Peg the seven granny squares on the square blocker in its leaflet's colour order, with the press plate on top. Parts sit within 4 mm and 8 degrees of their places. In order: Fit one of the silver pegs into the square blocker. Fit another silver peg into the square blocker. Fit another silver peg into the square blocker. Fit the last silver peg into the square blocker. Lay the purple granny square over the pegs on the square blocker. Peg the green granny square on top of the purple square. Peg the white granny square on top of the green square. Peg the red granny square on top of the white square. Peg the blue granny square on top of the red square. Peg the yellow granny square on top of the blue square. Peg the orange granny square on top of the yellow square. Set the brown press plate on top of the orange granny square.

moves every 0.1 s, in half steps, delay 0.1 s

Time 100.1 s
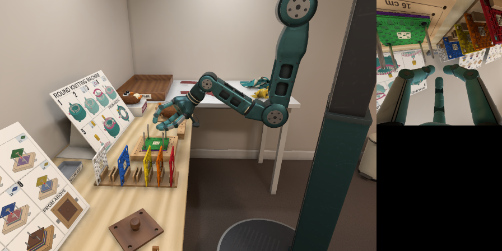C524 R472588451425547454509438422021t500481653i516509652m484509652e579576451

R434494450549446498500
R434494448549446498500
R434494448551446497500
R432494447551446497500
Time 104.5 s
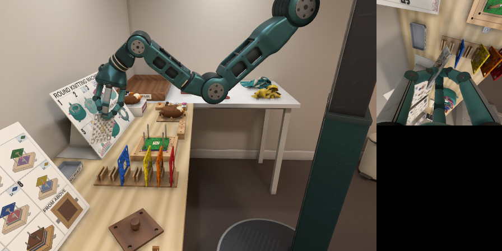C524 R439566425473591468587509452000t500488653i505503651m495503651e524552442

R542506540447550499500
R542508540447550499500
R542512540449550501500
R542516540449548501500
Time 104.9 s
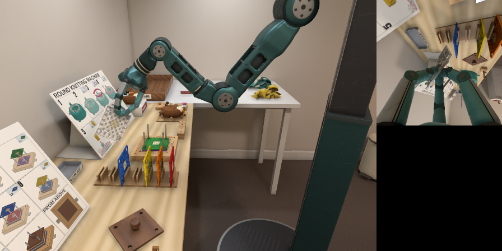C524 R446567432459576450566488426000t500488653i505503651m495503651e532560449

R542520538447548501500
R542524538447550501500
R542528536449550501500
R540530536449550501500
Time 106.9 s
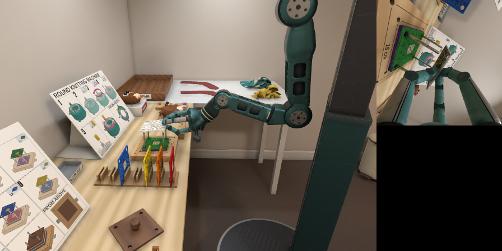C524 R479591464401513504487401501000t500488653i505503651m495503651e598575447

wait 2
R500504502502500500500
R499508504
R502510502
R502510500
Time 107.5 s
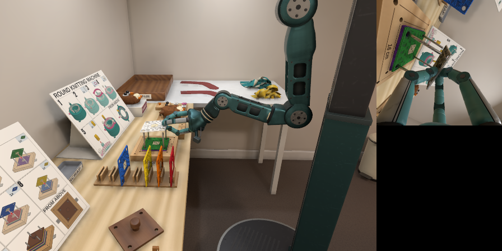C524 R479592464401513504487401500000t500488653i505503651m495503651e598575447

R498510500
R496508501
R496508499
R498510500
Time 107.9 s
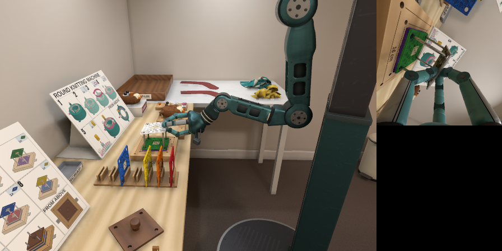C524 R479594464401513504487401500000t500488653i505503651m495503651e598575447

R500508500
R502506500
hold
hold
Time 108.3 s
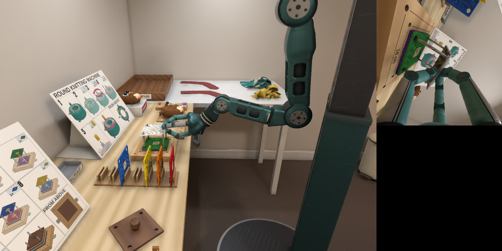C524 R479596464401513504487401500000t500488653i505503651m495503651e598575447

hold
R500510500500500498500
R500520500501500494500
R498528500500500490500
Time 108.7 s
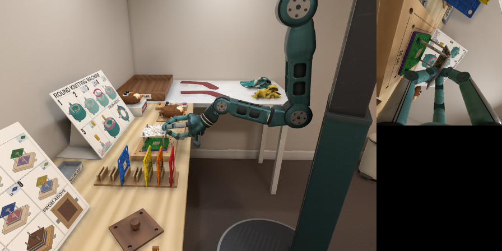C524 R479598464401515504485401500000t500488653i505503651m495503651e597575447

R498532500498500487500t500528482i471484474m528484474
R498528500500500488500t500510495i489494493m511494493
R498520500500500490500t500499500i501500500m499500500
R498510502499500494500t500499500
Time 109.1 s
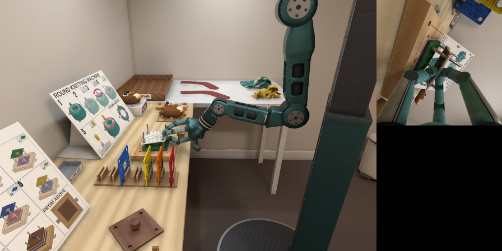C524 R478604464403523504477403500002t500486654i506504652m494504652e595575448

Rt500499500i501501500m499501500
Rt500499499i501501499m499501499
Rt500498499i502501499m498501499
Rt500498499m498501500
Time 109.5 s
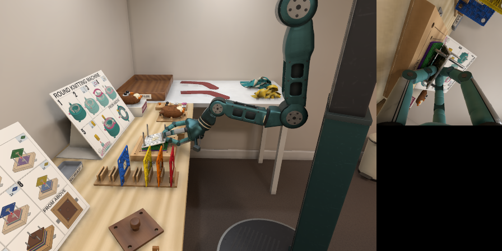C524 R478605464403524504476403501007t500484653i508505651m492505651e594575448

hold
hold
hold
R514500498
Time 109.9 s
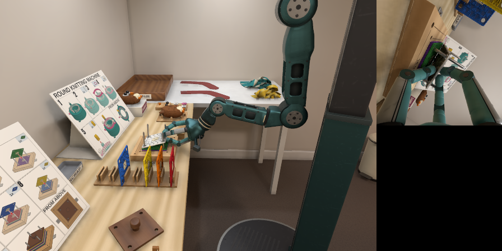C524 R478605464403524504476403501009t500482653i509505651m491505651e594575448

R529502497
R537502498t500501500i501501500m499501500
R535498500502498500500t500498500i505503501m495503501
R522480500514486500500i507504501m494504501
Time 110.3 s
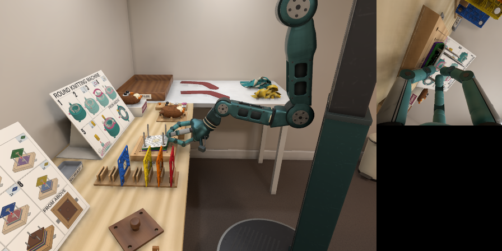C524 R484605464403524504476403500010t500483653i510506651m490506651e599575447

R510462502527474499500
R504446499537460498500m497502501
R505440495545450498500m498501500
R504446487551446497500
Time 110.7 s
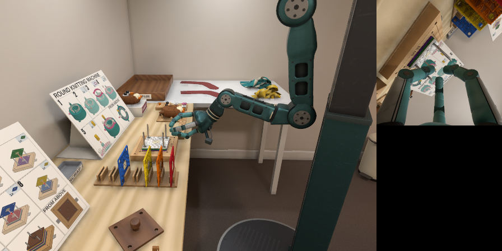C524 R487596463404526487478406474021t500480653i516509652m484509653e600574445

R504458476551446497500
R502472466551446499500
R501482458551444499500
R501490449551444499500
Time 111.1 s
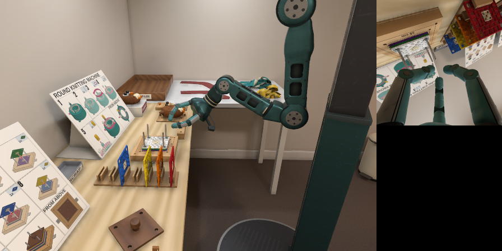C524 R488588455418540459498428431022t500480653i516509652m484510652e594576447

R499492447551446499500
R500494445551446497500
R499494447549446497500
R498494445549444497500
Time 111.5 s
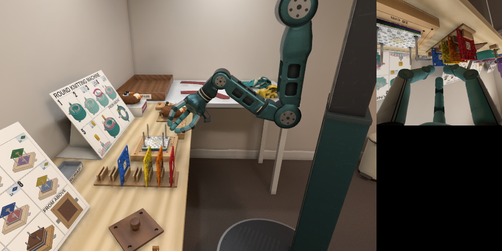C524 R488587445435557450525454415022t500480653i516509652m483510652e589576449

R498494445551444499500
R500494443551446499500
R500494443549446498500
R500494443549444497500
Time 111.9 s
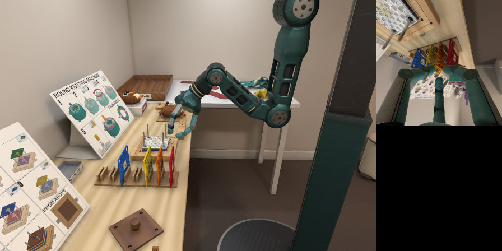C524 R489586431460580455563489423022t500480653i516509652m483510652e577576450

R500494443549444497500
R500494441549446497500
R500496443549446498500
R501500449549446498500
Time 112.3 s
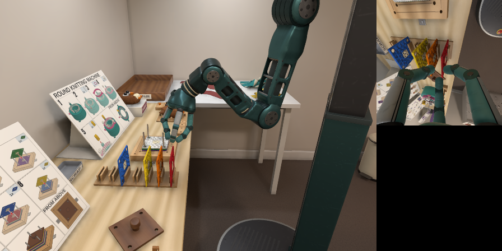C524 R489586419477594475589510455022t500480653i516509652m483510652e567575444

R501506458549446498500
R501512474543454497500
R500516490531464499500
R500510498516480499500
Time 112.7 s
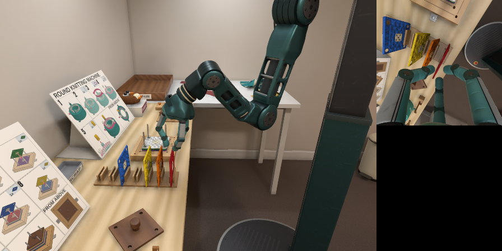C524 R489588414483598499598517492022t500480653i516509652m483510652e563573439

R500504502
hold
hold
R502510500
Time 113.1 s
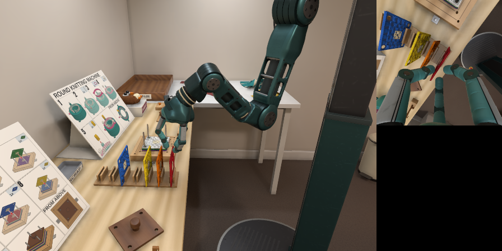C524 R489589414483599501598517496022t500480653i516509652m483510652e563573439

R502522500498500502500
R502530502
R500532502t500503500i498499500m502499500
R500526500t500506500i496498500m504498500
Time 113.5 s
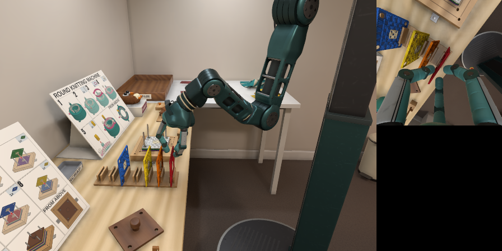C524 R490594414482598500598518495021t500481653i516509652m484509652e566574441

R500518500
R500508500t500506500i496498500m504498500
Rt500506500i496498500m504498500
R500500500t500504500i496498500m504498500
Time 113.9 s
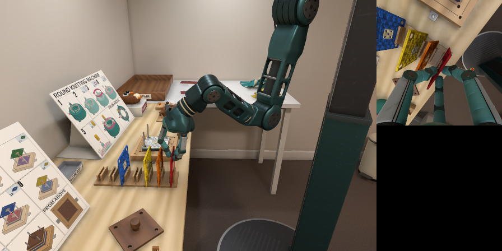C524 R490597414482598500598518495011t500487653i512507652m487507653e568575442

Rt500500499i495497500m505497500
Ri494497499m506497499
Ri494496499m506496499
Rt500503498i497498498m503498498
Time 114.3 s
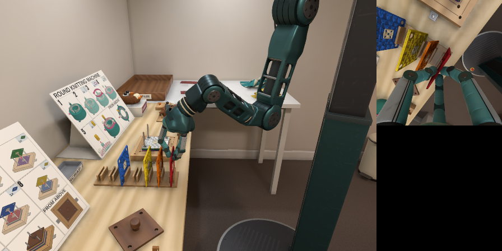C524 R490597414482598500598518495006t500486653i509505653m491505653e568575442

Rt500516492i483490488m517490488
R500498500t500528483i470483473m530483473
R500484500t500535475i463479461m537479461
R498464500i464479463m536479463
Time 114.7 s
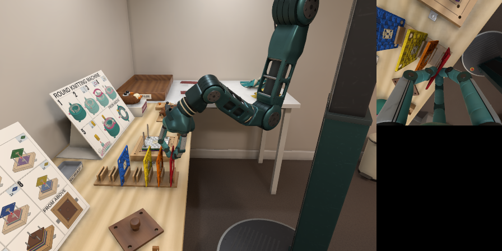C524 R490596414483599500598517495000t500487653i505503651m495503651e567574442

R498434500i465480464m535480464
R498410500
R498398500t500533476
R500400502498504500500
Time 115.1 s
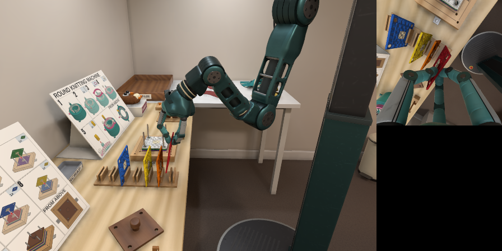C524 R490581414482598500598518495000t500488652i505503651m495503651e561573438

R497422516482518501500
R494452532465534502500
R495476542455544500500
R494490544449548501500
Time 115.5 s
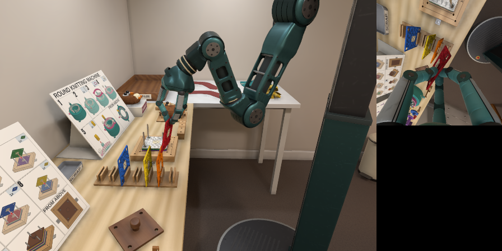C524 R489567419479596482594515470000t500488652i505503651m495503651e551569438

R492496543449550501500
R493498541449550501500
R495504542449550501500
R495508542449550503500
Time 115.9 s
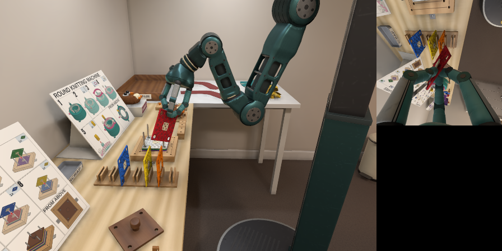C524 R487566426468586459579500439000t500488652i505503651m495503651e554571445

R495512542449550503500
R495514542449550503500
R495518540449550501500
R493524537449550501500
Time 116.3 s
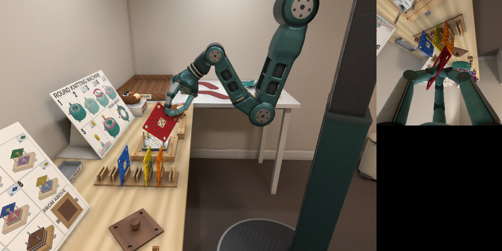C524 R485568435449566445552473419000t500488652i505503651m495503651e566575451

R493528537449550503500
R495530538449550503500
R495530538449550501500
R495534538449550501500
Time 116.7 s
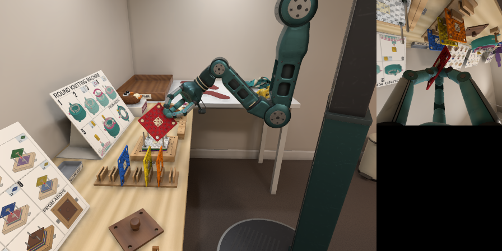C524 R483574445425541448519438424000t500488652i505503651m495503651e584576450

R493534537449550503500
R493532537449550503500
R493530537449550501500
R494528535449550501500
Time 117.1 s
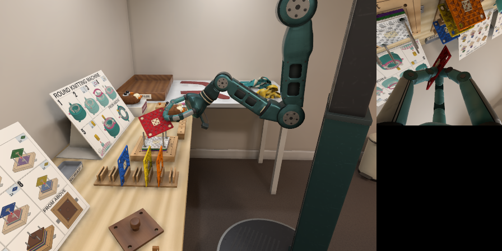C524 R482580452410524465499416446000t500488652i505503651m495503651e592576448

R492526535449550501500
R492524533449550501500
R492524531453546502500
R495526528461538501500
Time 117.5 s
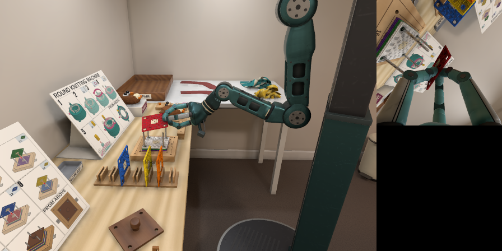C524 R480586461401514496487402489000t500488652i505503651m495503651e597575447

R497526516477522502500
R499522506492508501500
R500516500
R500508500
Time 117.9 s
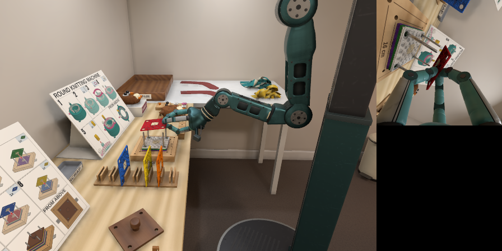C524 R479591464401513505487401500000t500488652i505503651m495503651e598575447

R500504500
hold
hold
R500504500499500504500
R502510498499498506500
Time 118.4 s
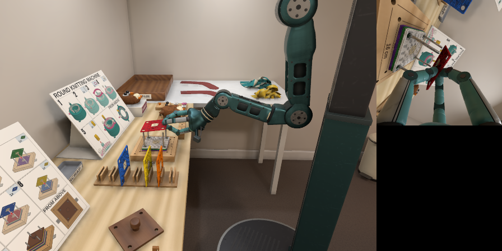C524 R479591464401513505487401500000t500488652i505503651m495503651e598575447

R502514498
R500512500
R498508500
R496506499
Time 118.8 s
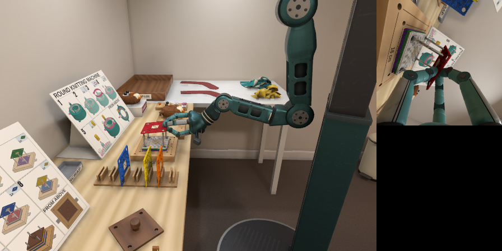C524 R479594463401511504489401500000t500488652i505503651m495503651e599575447

R496508499
R498510500
R500508500
R502506500
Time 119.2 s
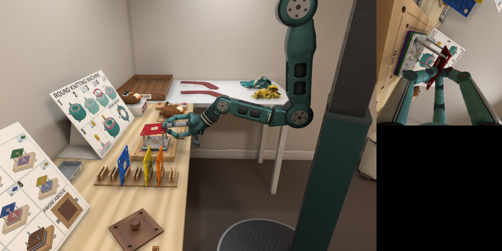C524 R479595463401511504489401500000t500488652i505503651m495503651e598575447

hold
hold
hold
R498510500498500498500
R498520500499502494500
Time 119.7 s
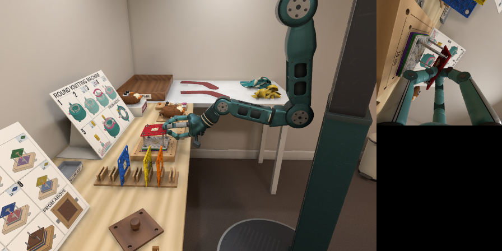C524 R479596463401511504489401501000t500488652i505503651m495503651e598575447

R498528500500502490500
R498532500500500488500t500526484i472484475m528484475
R498528500500500488500t500509495i489494493m511494493
R500518500500500490500t500499500i501500500m499500500
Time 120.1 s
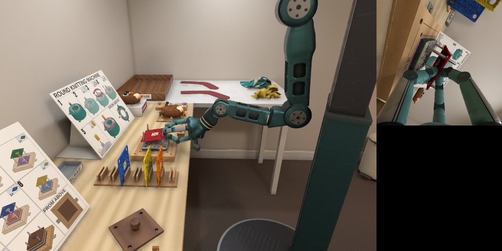C524 R478602463402517504483402501000t500488652i505503651m495503651e597575447

R500508500499500494500t500499500
Rt500499500i501501500m499501500
Rt500499499i501501499m499501499
hold
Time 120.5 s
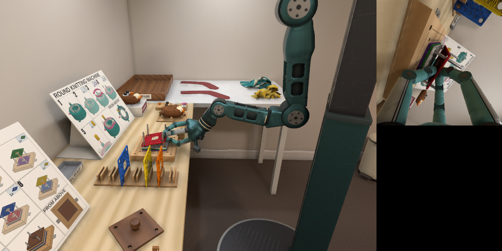C524 R478605463403522504478402501005t500485653i507504652m493504651e595575448

hold
hold
hold
R514502500
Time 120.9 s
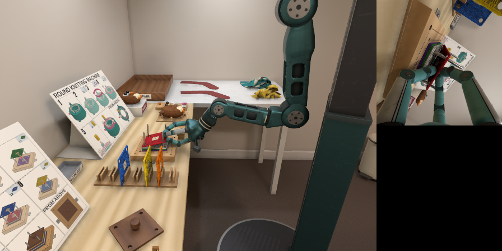C524 R478605463403522504478402501007t500484652i508505651m492505651e595575448

R529502499
R535502500t500501500
R531498499502498500500t500497500i504502501m496502501
R520482500513486498500i507504501m493504501
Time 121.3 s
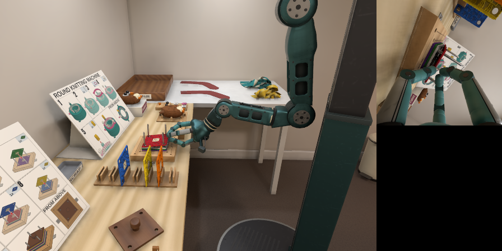C524 R484605463403522504478403501007t500484652i508505651m492505651e600574447

R510462500527472499500i507504501m493504501
R502446500539460499500i505503501m495503501
R499440496547450498500
R492446488551446499500
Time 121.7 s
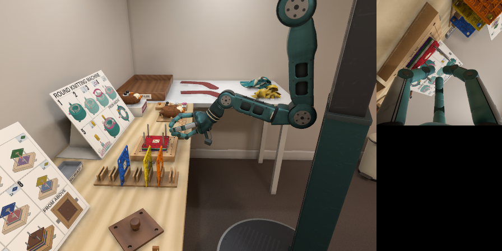C524 R486596462404525487479405475020t500481652i515509652m485509652e601574445

R481458478553446499500
R471472467553446499500
R465484459551446497500
R459490454551446497500
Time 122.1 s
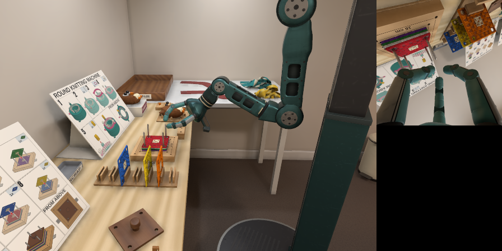C524 R481588455418539459500427432021t500481652i516509652m484509652e588576449

R456492450551446499500
R454494447551444499500
R454494447551446497500
R454494449551446497500
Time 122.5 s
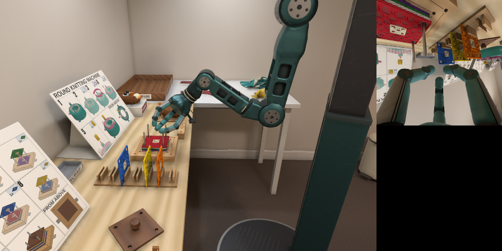C524 R473587445435556448527453416021t500481652i516509652m484509652e576576452

R454494447551446499500
R454492447551446499500
R457492446551446499500
R457494446551446499500
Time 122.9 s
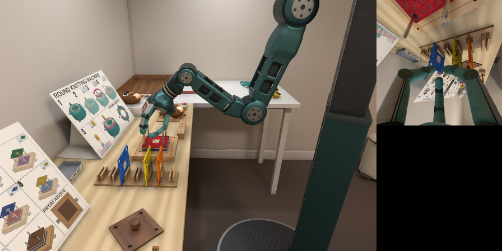C524 R463586432460579453564487424021t500481652i516509652m484509652e554571449

R457494446551446499500
R457494446551446499500
R457496446551446499500
R462500451551446499500
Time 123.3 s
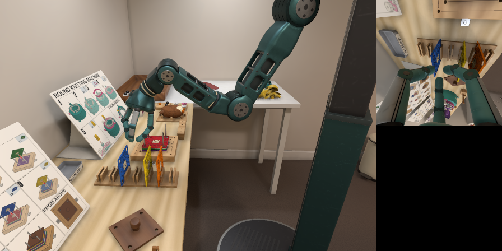C524 R454586421477594474589510456021t500481652i516509652m484509652e540564441

R470504460549448498500
R484512477543456499500
R496516489533466500500
R500510498518480501500
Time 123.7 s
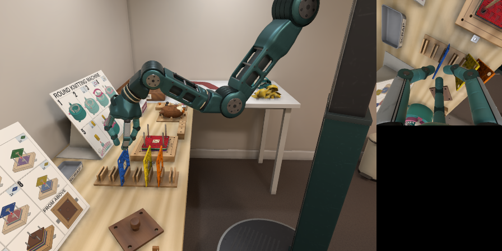C524 R450588416483599497598516489021t500481652i516509652m484509652e534560435

hold
hold
hold
R500512502
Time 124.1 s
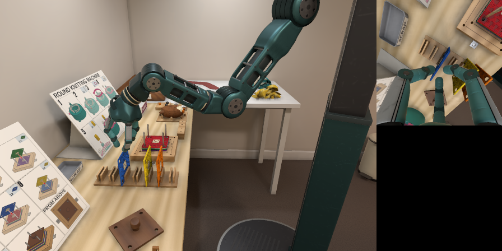C524 R450589416483598501598517496021t500481652i516509652m484509652e535560434

R500524502
R500530500498500500500
R500530500t500502500i498499500m502499500
R502526500t500504500i496498500m504498500
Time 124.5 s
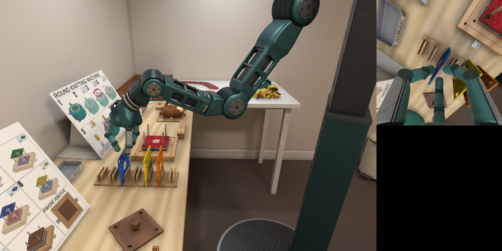C524 R450595416483599500598517496020t500481652i516509652m484509652e536561435

R500518500
R500508500t500504500i496498500m504498500
R500502500t500504500i496498500m504498500
Rt500504500i496498500m504498500
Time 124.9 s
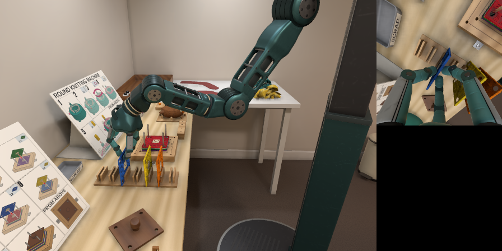C524 R450597416483599500598517496010t500486652i512507652m488507652e537561435

Rt500499500i496498500m504498500
Ri495497500m505497500
Ri495497500m505497500
Rt500501500i496498499m504498499
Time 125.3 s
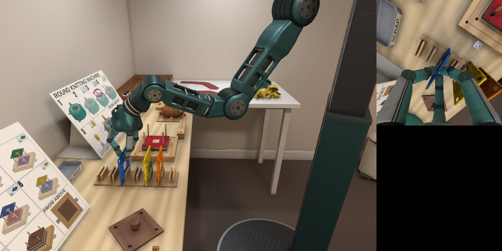C524 R450597416483599500598517496006t500484653i508505653m492505653e537562435

Rt500514494i484491489m516491489
R500498500t500526485i471483474m529483474
R500484500t500533477i463479461m537479461
R500464500t500532477
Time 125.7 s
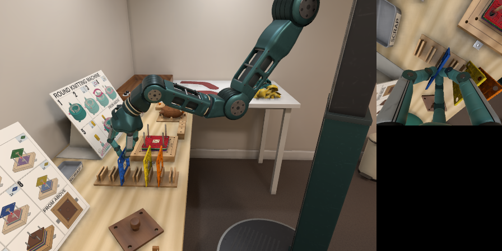C524 R450597416483599500598517496001t500487652i506503652m494503652e537562435

R498434500t500532477i464479462
R496410499
R498396500
R501400504498504500500
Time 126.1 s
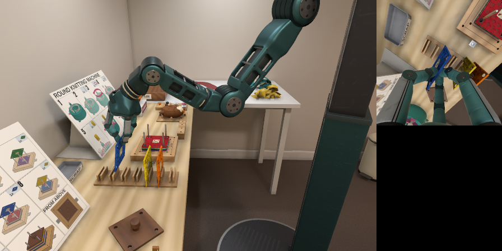C524 R450582416483598500598517495000t500488651i505503651m495503651e533559434

R509422516482518501500
R517452529465534500500
R522476538455544500500
R523490543449548501500
